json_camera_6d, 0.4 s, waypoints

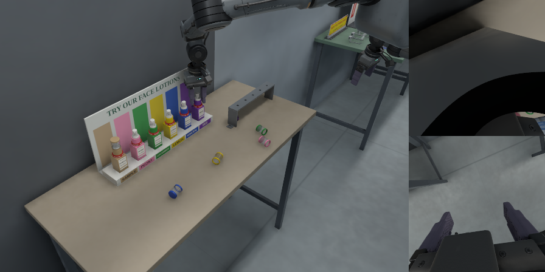R 699 -261 1462, -2 66 75, 79 -46 42, 94. L -27 -143 1314, 0 80 61, 95 -19 24, 37. Base. Camera 1611, 0 -80 -60
{"right": {"position": [0.699, -0.261, 1.462], "rotation": [-0.619, -0.596, 0.511, 0.785, -0.457, 0.418], "gripper": 0.094}, "left": {"position": [-0.027, -0.143, 1.314], "rotation": [-0.302, -0.577, 0.759, 0.953, -0.186, 0.238], "gripper": 0.037}, "base": [0.000, 0.000, 0.000]}

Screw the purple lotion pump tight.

{"right": {"position": [0.699, -0.261, 1.462], "rotation": [-0.619, -0.596, 0.512, 0.785, -0.457, 0.418], "gripper": 0.094}, "left": {"position": [-0.027, -0.143, 1.315], "rotation": [-0.893, -0.270, 0.360, 0.450, -0.541, 0.711], "gripper": 0.016}, "base": [0.000, 0.000, 0.000]}
